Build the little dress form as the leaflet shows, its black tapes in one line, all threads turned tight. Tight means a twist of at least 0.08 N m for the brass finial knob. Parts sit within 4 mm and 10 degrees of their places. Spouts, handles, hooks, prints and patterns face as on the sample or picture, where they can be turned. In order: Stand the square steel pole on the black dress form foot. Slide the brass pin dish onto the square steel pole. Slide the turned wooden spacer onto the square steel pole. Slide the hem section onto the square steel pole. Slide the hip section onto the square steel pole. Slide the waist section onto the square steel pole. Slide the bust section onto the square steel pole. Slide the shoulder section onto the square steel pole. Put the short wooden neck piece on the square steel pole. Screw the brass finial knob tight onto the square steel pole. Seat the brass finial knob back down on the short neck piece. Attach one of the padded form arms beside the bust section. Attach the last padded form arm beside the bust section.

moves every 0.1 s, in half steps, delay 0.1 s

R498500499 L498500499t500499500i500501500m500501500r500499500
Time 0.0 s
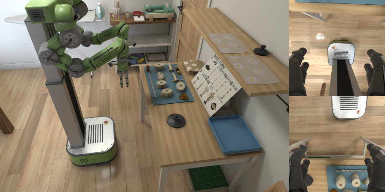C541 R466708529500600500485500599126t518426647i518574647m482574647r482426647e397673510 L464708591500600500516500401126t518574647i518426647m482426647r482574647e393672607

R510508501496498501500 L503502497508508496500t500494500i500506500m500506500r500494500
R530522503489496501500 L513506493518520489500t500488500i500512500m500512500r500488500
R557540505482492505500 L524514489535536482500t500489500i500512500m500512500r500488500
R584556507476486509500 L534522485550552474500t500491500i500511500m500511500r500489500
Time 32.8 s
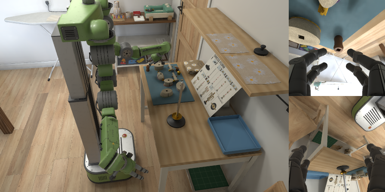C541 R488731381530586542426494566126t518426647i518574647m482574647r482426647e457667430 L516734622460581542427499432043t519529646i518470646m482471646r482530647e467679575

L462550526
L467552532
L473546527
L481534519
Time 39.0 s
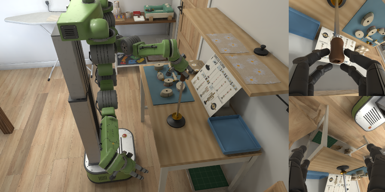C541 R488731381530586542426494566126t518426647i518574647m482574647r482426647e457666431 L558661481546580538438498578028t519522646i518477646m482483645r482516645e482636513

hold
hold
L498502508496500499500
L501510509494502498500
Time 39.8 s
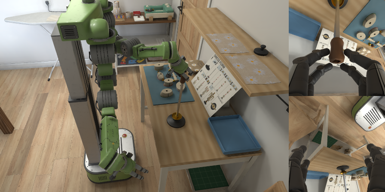C541 R488731381530586542426494566126t518426647i518574647m482574647r482426647e457666431 L559665482547581536439500579028t519522646i518477646m482483645r482516645e482640515

L496542501
L495552503
L497562503
L497566503
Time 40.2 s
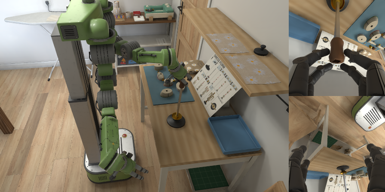C541 R488731381530586542426494566126t518426647i518574647m482574647r482426647e457666431 L559675481547581536438500579028t519522646i518477646m482483645r482516645e481645515

L497568501
L497566501
L497566501
L497568503
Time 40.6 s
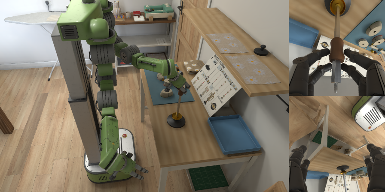C541 R488731381530586542426494566126t518426647i518574647m482574647r482426647e457666431 L559690481547581536438500579028t519522646i518477646m482483645r482516645e480652517

L497566503
L497566503
L497566501
L497566501
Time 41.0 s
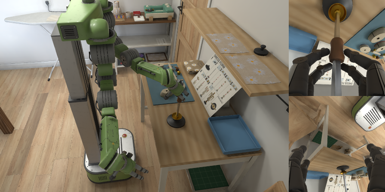C541 R488731381530586542426494566126t518426647i518574647m482574647r482426647e457666431 L559704482546581536438500579028t519522646i518477646m482483645r482516645e479659518

L497566501
L496566501
L496566501
L497564503
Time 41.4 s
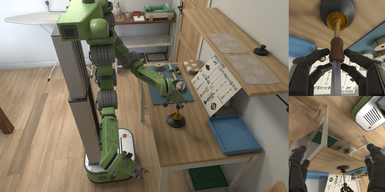C541 R488731381530586542426494566126t518426647i518574647m482574647r482426647e457666431 L559719481547581536438500579028t519522646i518477646m482483645r482516645e479663517

L497564503e504518495
L497560501e504516493
L497550501
L497534501
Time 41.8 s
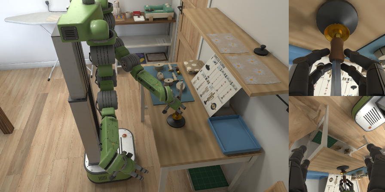C541 R488731381530586542426494566126t518426647i518574647m482574647r482426647e457667431 L559733481547581536438500579028t519522646i518477646m482483645r482516645e480667517

L497516501
hold
hold
hold
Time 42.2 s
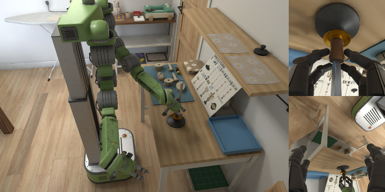C541 R488731381530586542426494566126t518426647i518574647m482574647r482426647e457667431 L559736481547581536439500579028t519522646i518477646m482483645r482516645e480668516

Li500505499
Lt500498500i500502500
Lt500501500i500499500
Lm500499500r500501500
Lt500502500i500498500m500498500r500502500
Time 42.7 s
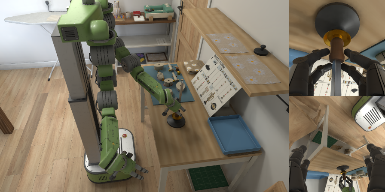C541 R488731381530586542426494566126t518426647i518574647m482574647r482426647e457667431 L559736481547581536439500579031t519523646i518476646m482483645r482516645e480668516

Lt500502500i500498500m500497500r500503500
Lt500504500i500497500m500496500r500504500
Lt500505500i500495500m500491501r500511501
Li500496500m500491501r500511501
Lt500503500m500492501r500509501
Lt500501500i500499500m500496501r500504501
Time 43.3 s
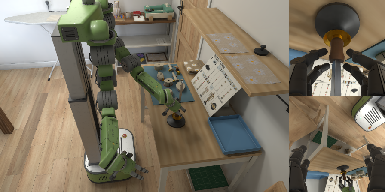C541 R488731381530586542426494566126t518426647i518574647m482574647r482426647e457667431 L559736481547581536439500579041t519528646i518471646m482475645r482525646e480668516

L487490494t500505500i500495500m500493501r500507501
L470476482t500502500i500499500m500498500r500502500
L451460468t500506500i500494500m500493500r500506500
L439452460t500509500i500490500m500490500r500510500
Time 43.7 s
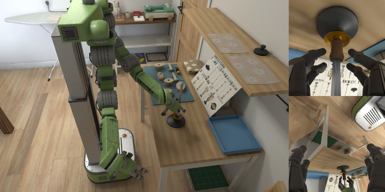C541 R488731381530586542426494566126t518426647i518574647m482574647r482426647e457667431 L556734479547581536439500579047t519532646i518468646m482469646r482532647e479668516

L427462479502496501500t500515500i500485500m500485500r500515500
L419482517506492502500t500513500i500486500m500486500r500514500
L430506564506484502500
L454518601504478501500r500505500e468542561
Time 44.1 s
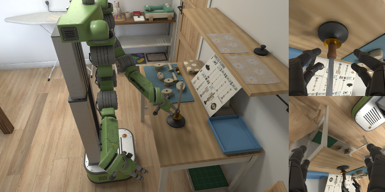C541 R488731381530586542425494566126t518426647i518574647m482574647r482426647e457667431 L542727476546580538437499578073t519545646i518456647m482456646r482544647e470668516

L491524623502472501500e488538565
L527520628497466501500e512524556
L555516624495464503500e532510546
L568512618493466502500e542502540
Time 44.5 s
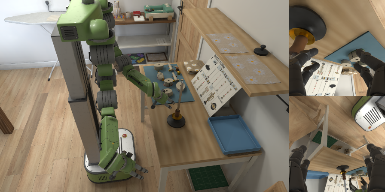C541 R488730381530586542425494566126t518426647i518574647m482574647r482426647e457666431 L539731499538581546424499564080t519548646i518451647m482451646r482549647e467676530

L570510616493466502500e547496536
L570508616493468502500e552492533
L571508615493470502500e557490533
L573506615493470502500
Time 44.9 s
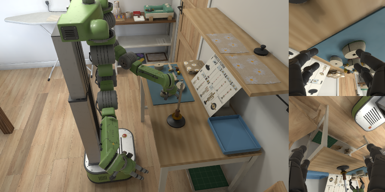C541 R488731381530586542426494566126t518426647i518574647m482574647r482426647e457666430 L553733523524584549410500544080t519548646i518451647m482451646r482549647e476676538

L571510615493468502500
L566512609493470502500
L555514593494476500500
L540510571494482498500
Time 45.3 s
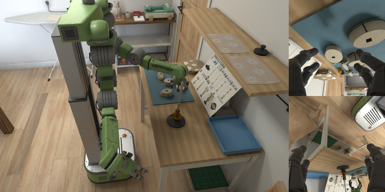C541 R488731381530586542426494566126t518426647i518574647m482574647r482426647e457667430 L568736547510587549403499522080t519548646i518451647m482451646r482549647e491671545

L522508545496488499500
L507502519
hold
hold
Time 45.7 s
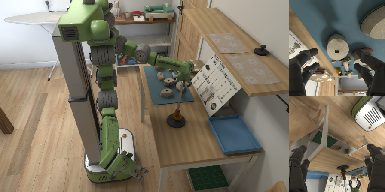C541 R488731381530586542426494566126t518426647i518574647m482574647r482426647e457667430 L574738557505588547401499513080t519548646i518451647m482451646r482549647e498668549

hold
hold
L498520514
L497540524498500499500
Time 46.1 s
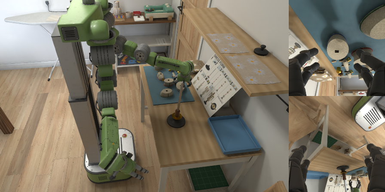C541 R488731381530586542426494566126t518426647i518574647m482574647r482426647e457667430 L574738557506588547401500513080t519548646i518451647m482451646r482549647e498668549

L499556531
L502558534
L502550528
L500534519
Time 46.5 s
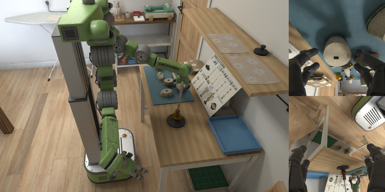C541 R488731381530586542426494566126t518426647i518574647m482574647r482426647e457667430 L574749562506588546401500513081t519548646i518451647m482451646r482549647e499671551

L499516510
hold
hold
Lt500496500i500503500m500503500r500497500
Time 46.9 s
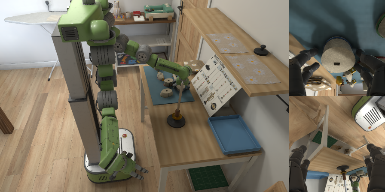C541 R488731381530586542426494566126t518426647i518574647m482574647r482426647e457667430 L575753565506588546401500513080t519548646i518451646m482451646r482549647e500672552

Lt500490500i500509500m500509500r500492500
Lt500487500i500513500m500512500r500488500
Li500513500m500512500r500488500
Lt500489500i500512500m500512500r500488500
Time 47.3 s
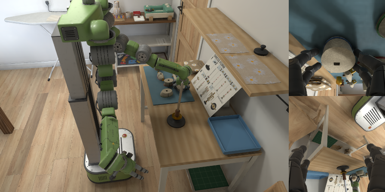C541 R488731381530586542426494566126t518426647i518574647m482574647r482426647e457667430 L575753565506588546401500513068t518541646i518456646m482458646r482543647e500672552

Li500512500m500499500r500501500
Lt500499500i500503500m500503500r500497500
Lt500496499i500508499m500510499r500491499
Lt500492498i500513498m500516497r500484497
Lt500491498i500514498m500516497
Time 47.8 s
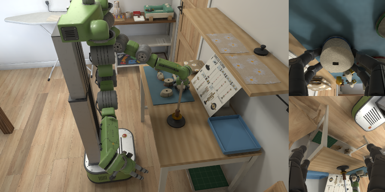C541 R488731381530586542426494566126t518426647i518574647m482574647r482426647e457667430 L575753565506589546401500513058t518537647i518462646m482462647r482539647e500672552

L495500503
L495490503m500515498
L495478503
L498458499
